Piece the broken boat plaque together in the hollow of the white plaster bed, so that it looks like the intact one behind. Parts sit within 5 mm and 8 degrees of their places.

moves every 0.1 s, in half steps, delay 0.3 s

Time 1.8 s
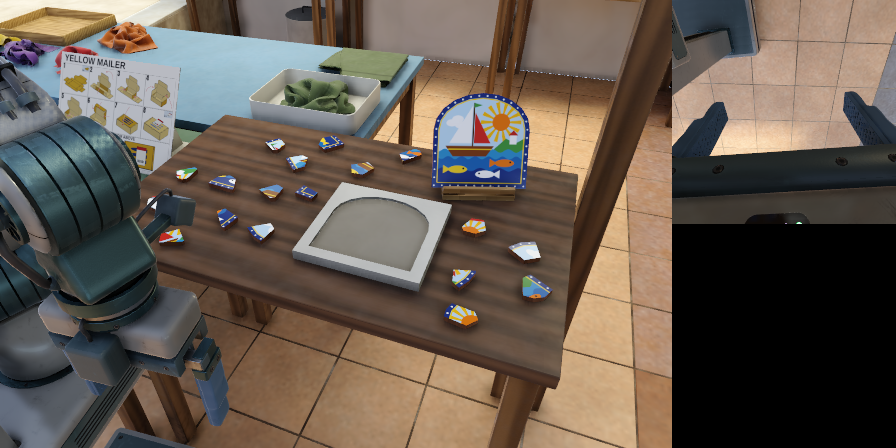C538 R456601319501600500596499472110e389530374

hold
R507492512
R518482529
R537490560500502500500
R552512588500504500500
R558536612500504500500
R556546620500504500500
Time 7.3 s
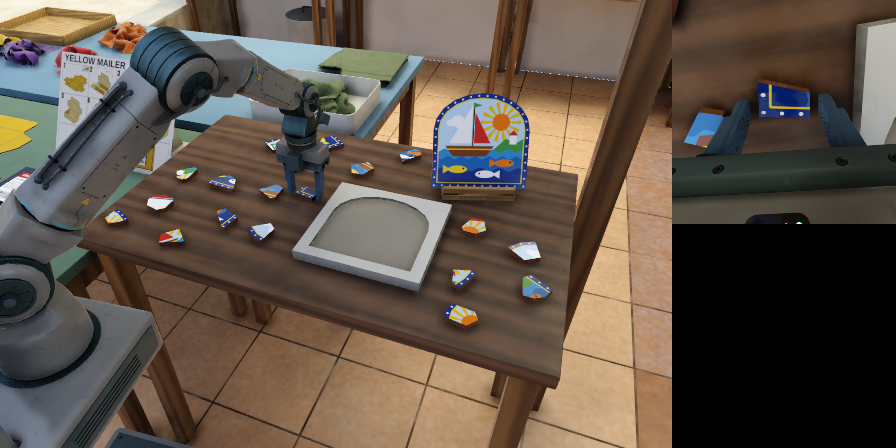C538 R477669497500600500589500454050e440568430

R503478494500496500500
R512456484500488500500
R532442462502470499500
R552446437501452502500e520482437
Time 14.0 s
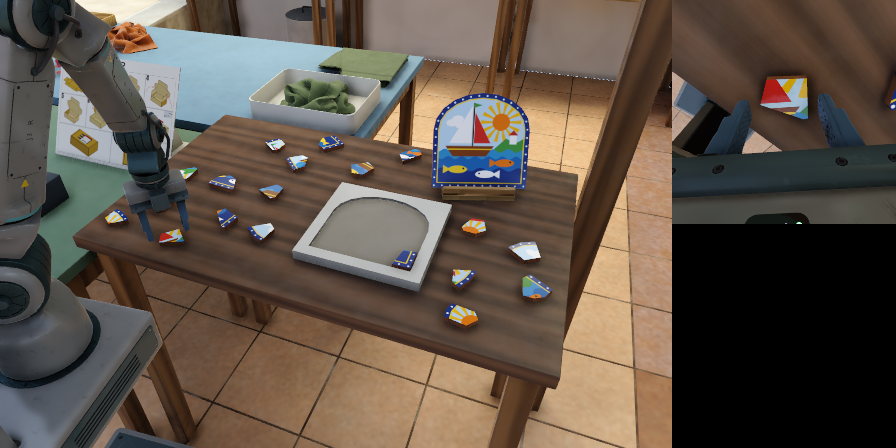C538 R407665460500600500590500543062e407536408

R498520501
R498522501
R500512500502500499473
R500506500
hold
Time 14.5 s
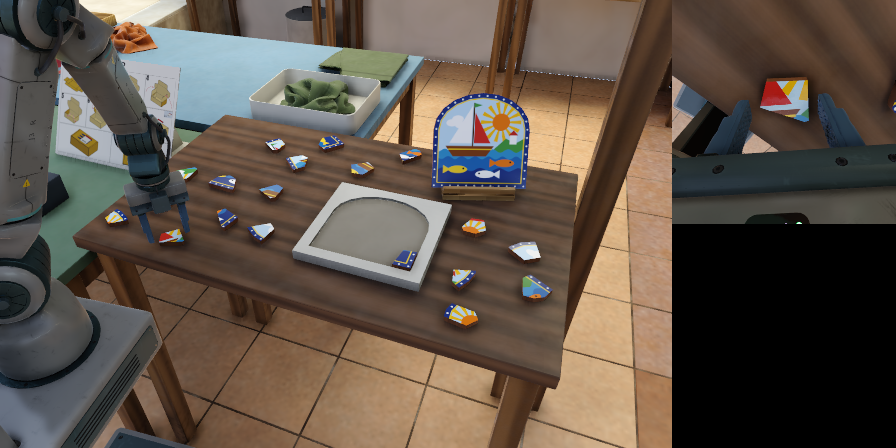C538 R407668460500600500590500543062e409537410

hold
R503498501
R514480504500502500500
R533460510500506500500
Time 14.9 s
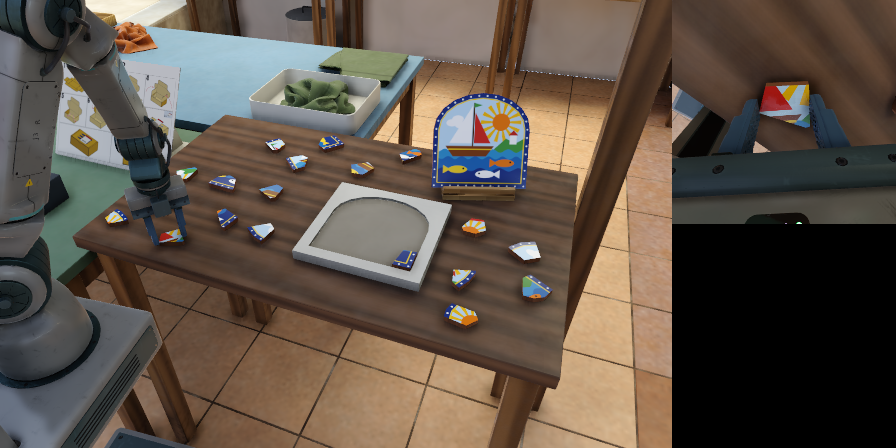C538 R407669460500600501590499543046e409538411

R570454519500516500500
R602460529500522500500
R626472531500528500500
R633480528500530500500e561526494
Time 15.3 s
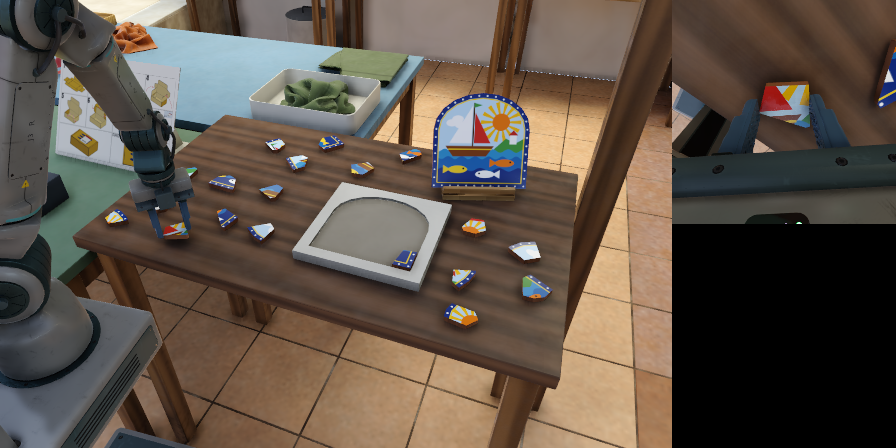C538 R412664461500600501591499541046e408537408

R637488517500530500500
R639492509500528500500
R639494500499528498500
R637496492499530498500
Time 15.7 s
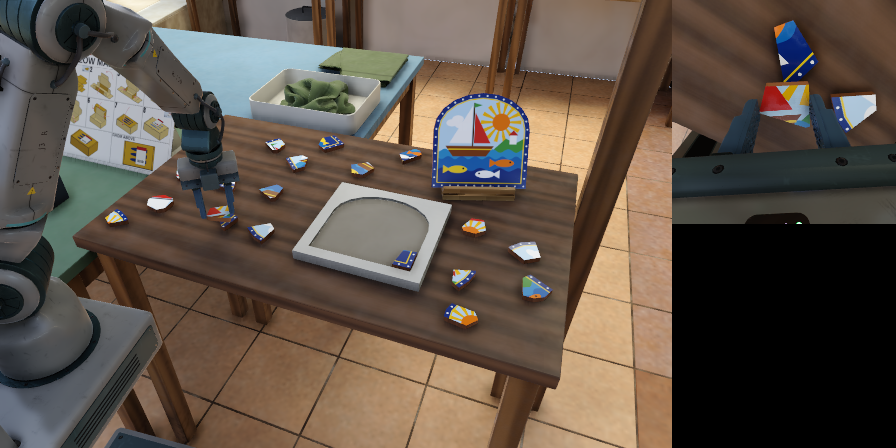C538 R440658468500600501598500520046e420541405

R636498483501532497500
R637496476502530499500e555538488
R636494474500530500500e556542490
R636494474499530498500e556548495
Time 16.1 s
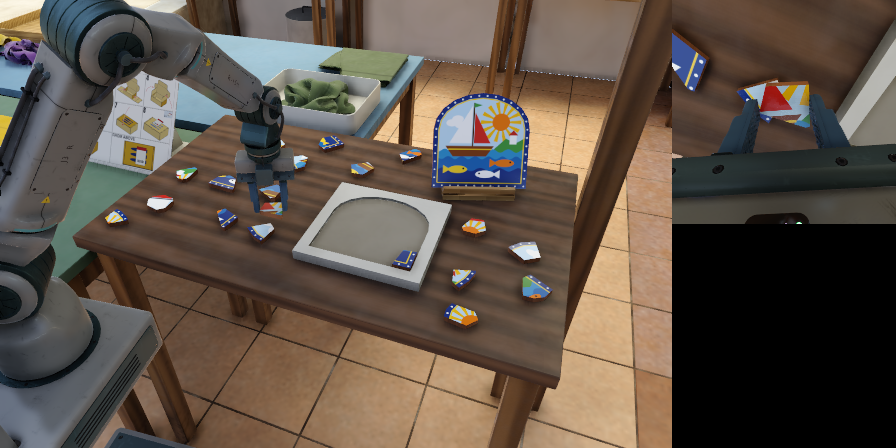C538 R465657467500600500600500502046e428546405

R634496479499530498500
R633496485499530498500
R621504489500528500500
R602512495501522497500
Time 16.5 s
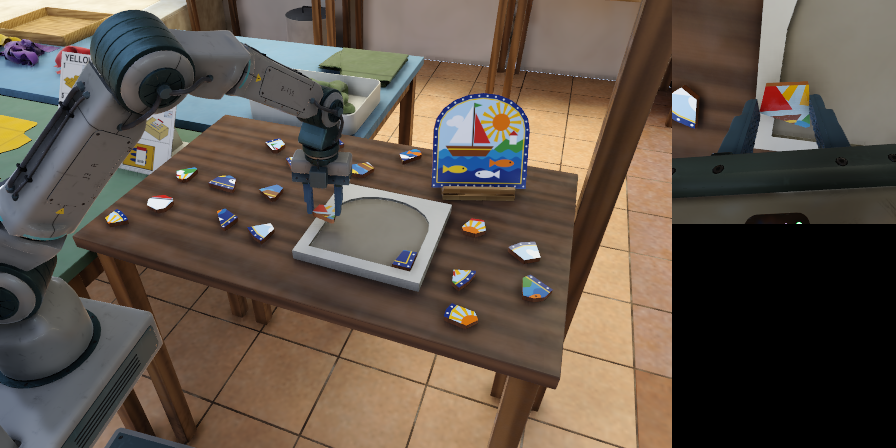C538 R496656461500600500598500478046e443558404

R569522497501514497500
R538526500499508498500
R516520500
hold
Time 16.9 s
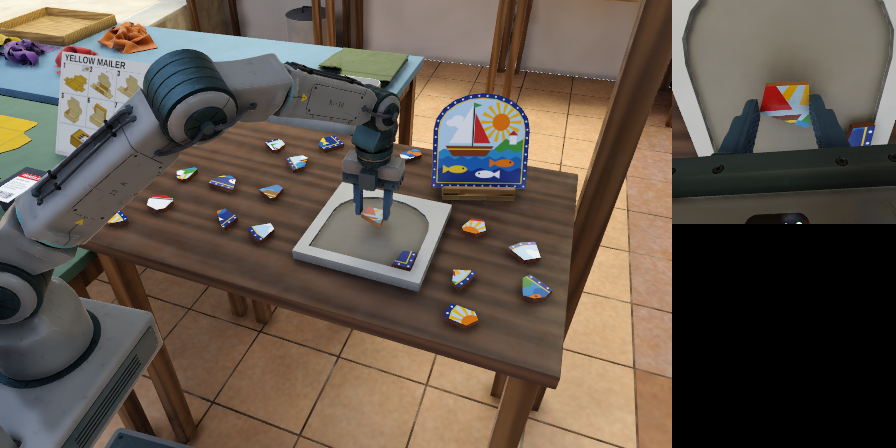C538 R517658460500600501593500463046e452570407

R500498500502500499500
hold
hold
R498502501
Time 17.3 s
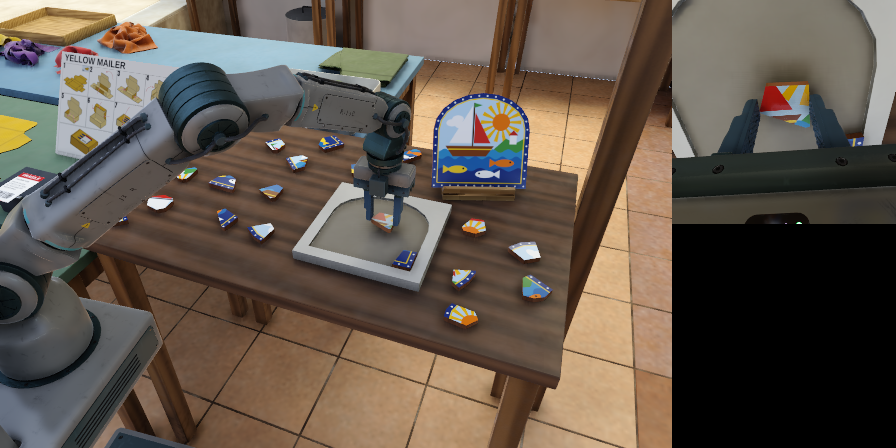C538 R519660460500600500592500461046e454573408

R496506502
R496512502
R498516501
R500518500
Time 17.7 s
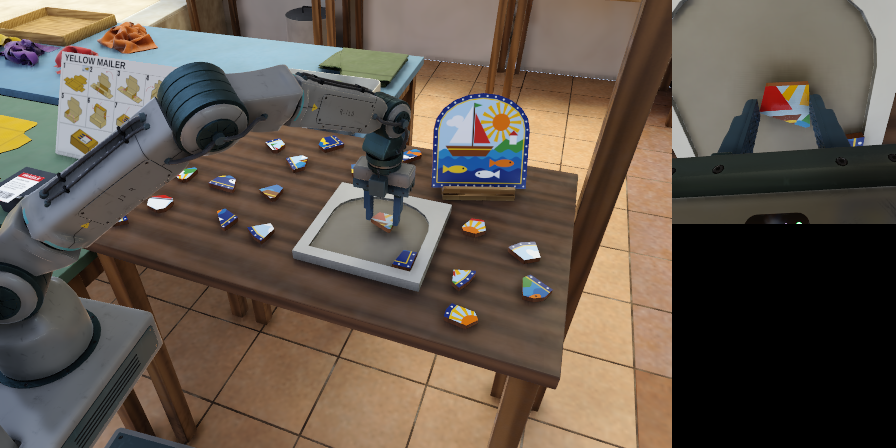C538 R519661460500600501592500461046e454573408

R500514500
R500508500
R500502500502500499510
R500500500502500499508
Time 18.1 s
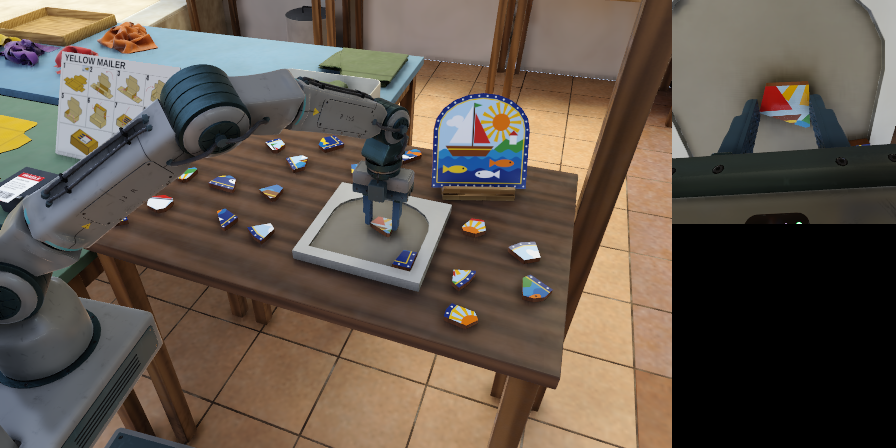C538 R519664460500600501592500461046e454574409

hold
hold
hold
hold
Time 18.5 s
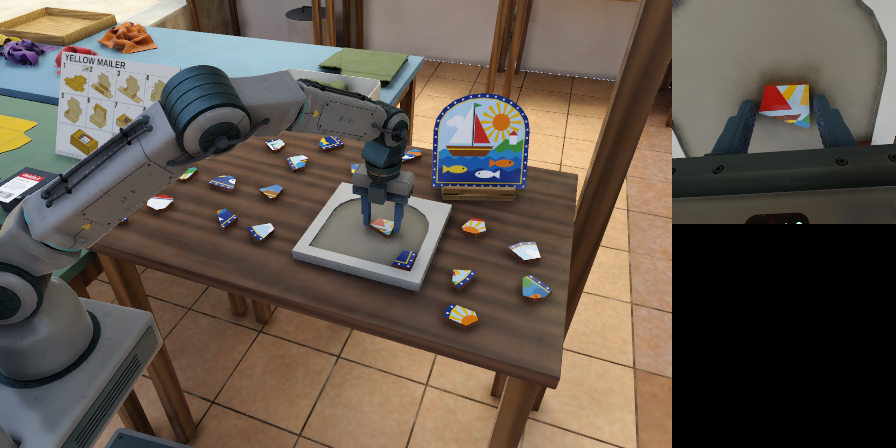C538 R519664460501600502592500461054e454574408

R498484501
R490468503500502500516
R457460510500504500500
R420464516498506501500e459442491
R390476523498506501500
R377490526500506500500
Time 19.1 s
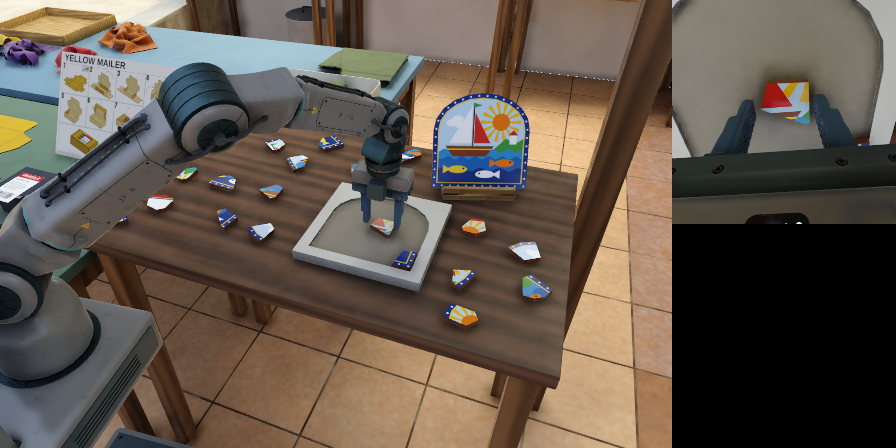C538 R517660460501600502592500460070e452570408

R372500529500508500500
R372504529501508502500
R373504526499508503500
R373504526499508503500
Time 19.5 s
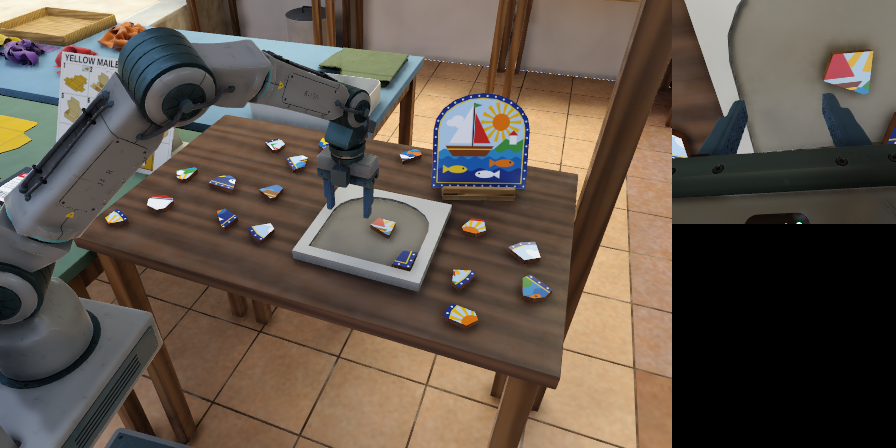C538 R499657464501600501590500457070e443560407

R372502529500508500500e444464514
R374504528500508500500e447468515
R376506527500508500500e448472517
R377508526498508501500
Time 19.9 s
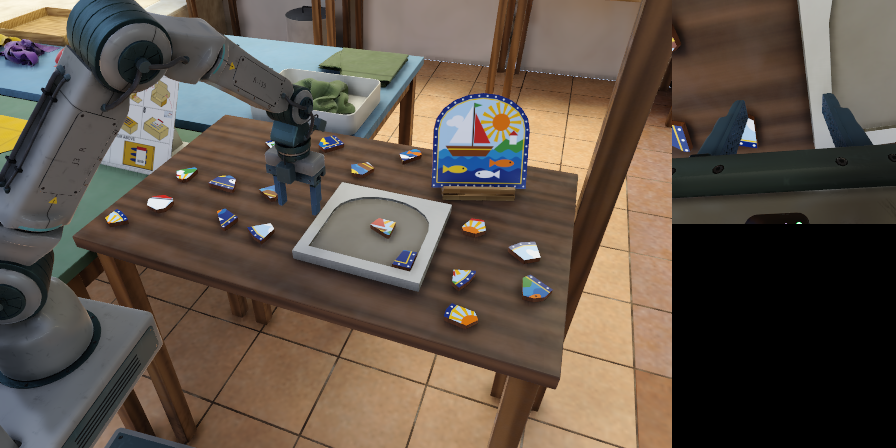C538 R469658470500600501587500451070e428548411

R392516522498506501500
R412524518501504502500
R445530512501504502500
R470530507
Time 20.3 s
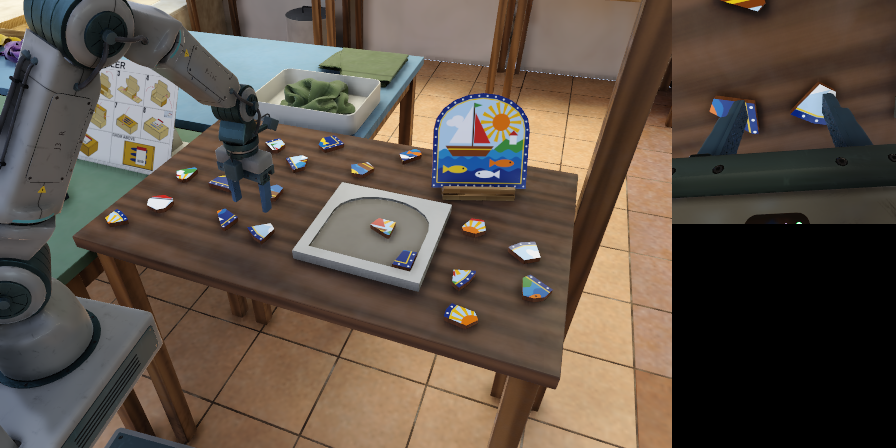C538 R447659475501600501585500447070e419544414

R489522501
hold
R500500500
hold
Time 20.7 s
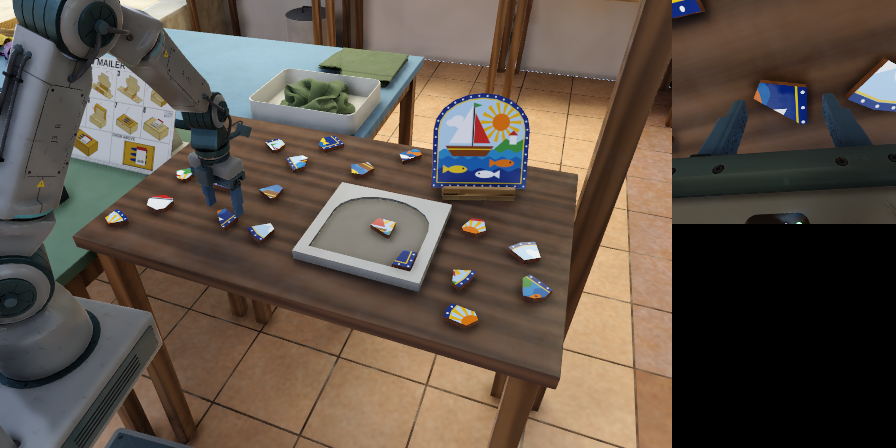C538 R434665478500600500583500444070e416544419

hold
hold
R500510500500502500500
R498520501
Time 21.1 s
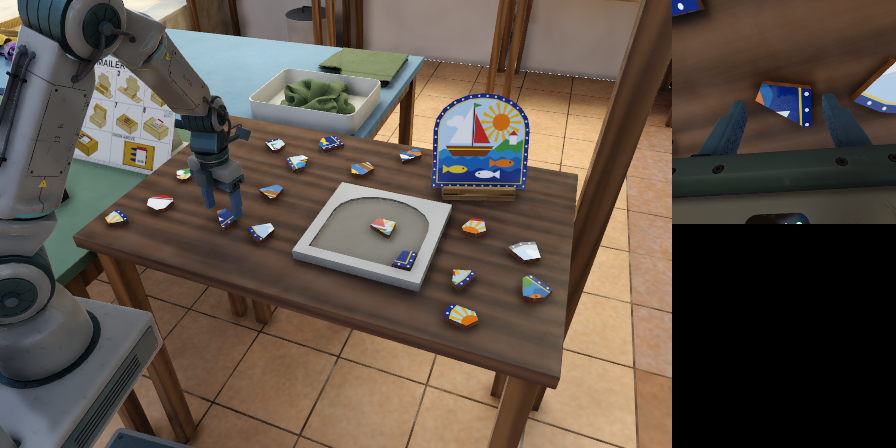C538 R434666478500600501583500444070e416544419

R498520501500502500500
R500512500500500500473
hold
R500502500
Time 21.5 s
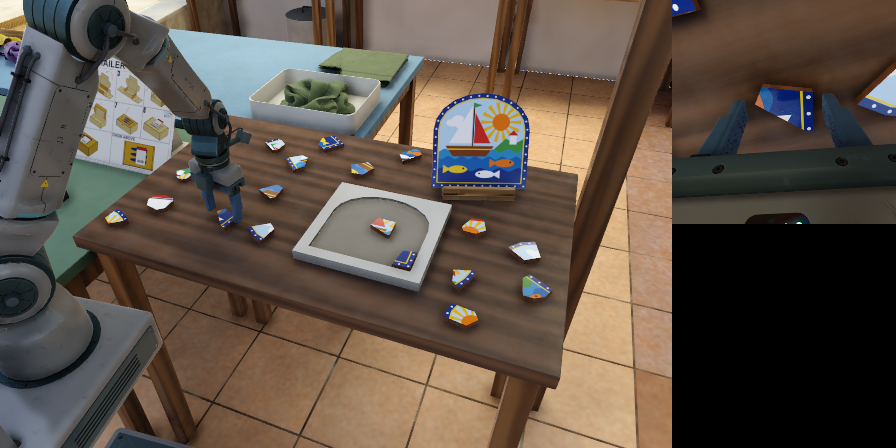C538 R433668478500600500582500443070e417545421

hold
R502498499500502500500
R511478496500506500500
R528458489500512500500
R561448474500526500500
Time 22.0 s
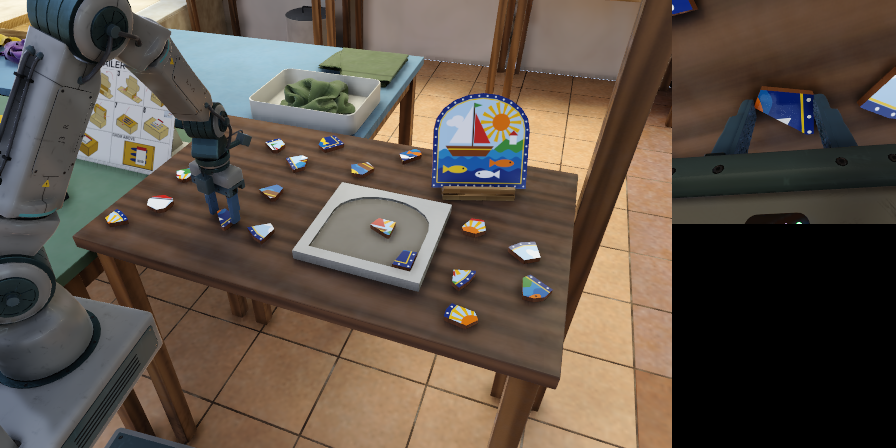C538 R433669478500600500582500443054e418545421

R592456457500542500500
R615470449500552500500e523498463
R621482446500554500500
R623490445500556500500
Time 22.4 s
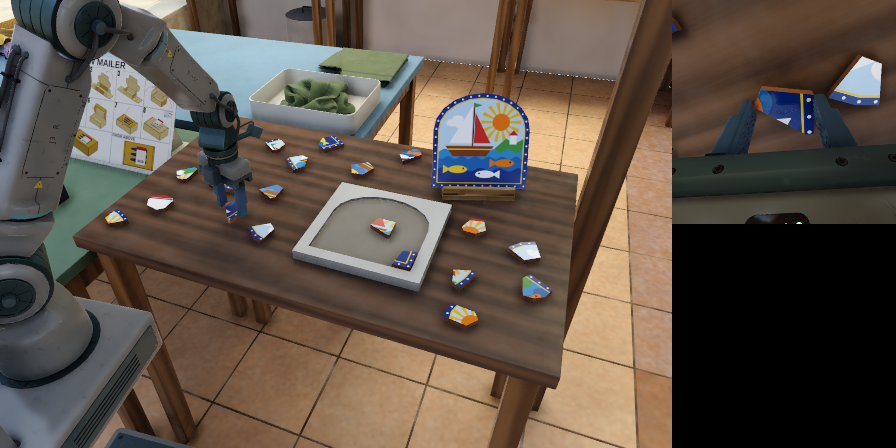C538 R442661475500600500574500433054e416543417

R623490445500556500500
R623492445499554498500
R624494444499554498500
R623494445500556500500e550532487
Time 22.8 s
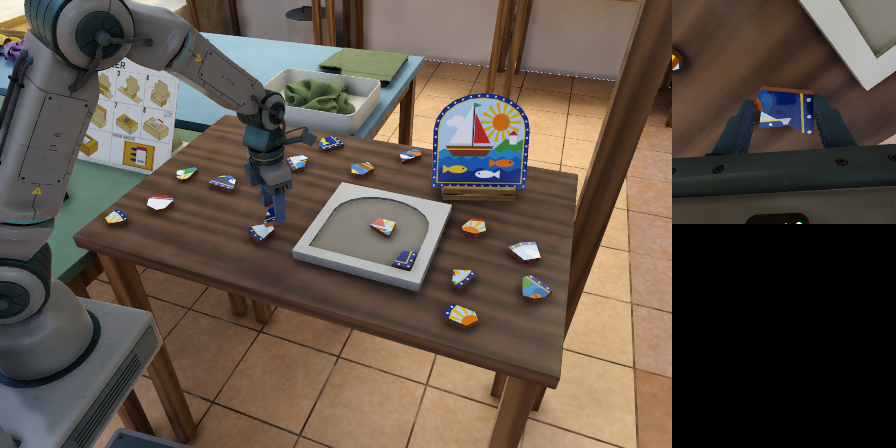C538 R466657464500600501544501410054e422544411

R624492444500556500500e554536487
R623494445499556498500e554542491
R619498447499554498500
R608506451499548498500
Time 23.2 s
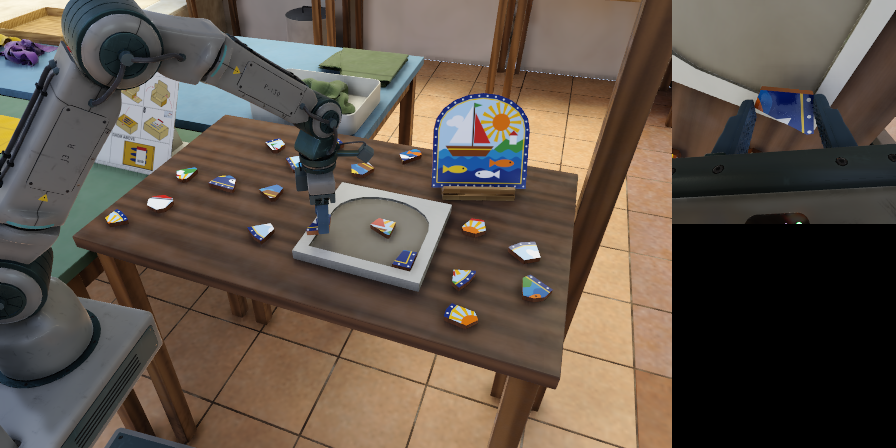C538 R495656451500600501501501400054e434551408

R592514459502540499500
R562524471500528500500
R534528484499516498500
R513520495499506498500
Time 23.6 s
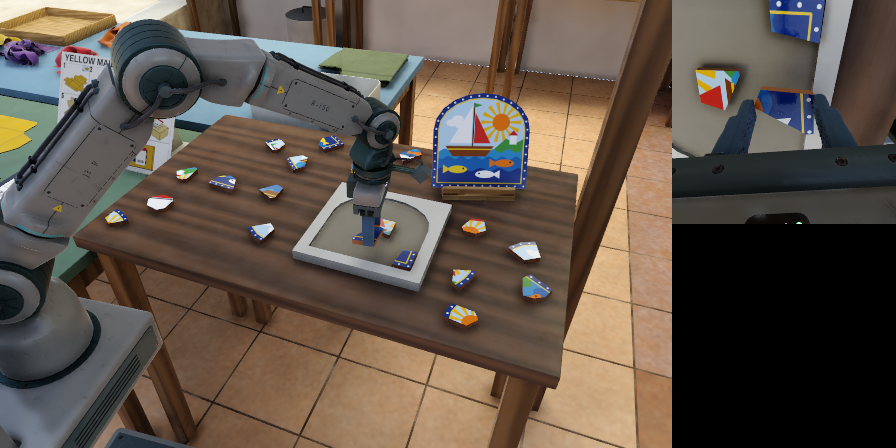C538 R517656441500600501468501405054e444561407

hold
hold
hold
R497504499
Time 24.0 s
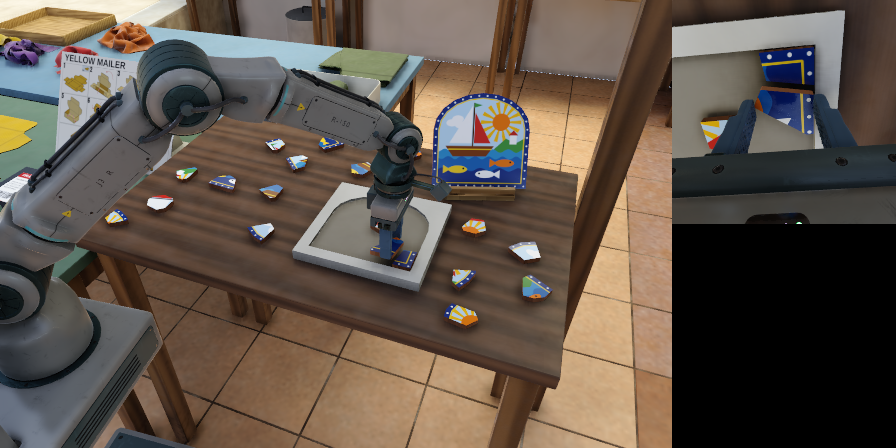C538 R521660439501600500461501408054e448565408

R499508498503498501500
R499512498
R502516499
R500516500
R500514500
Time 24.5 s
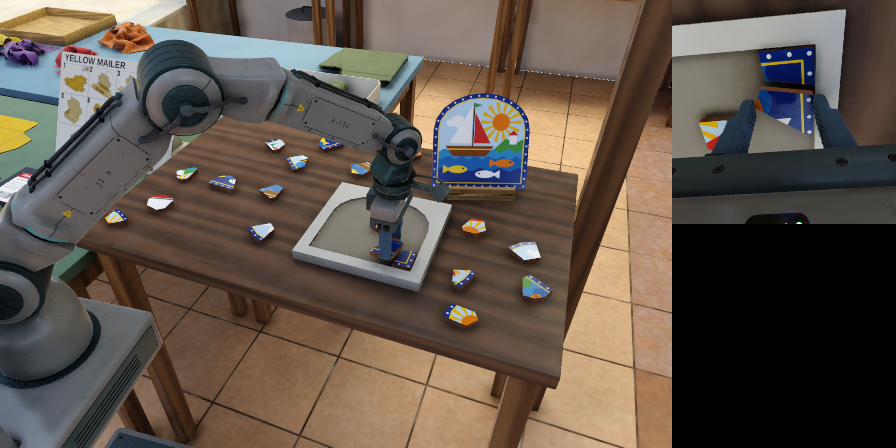C538 R521661439500600501461501408054e448565407

R501508497
R500504496
hold
R501502497500500500510
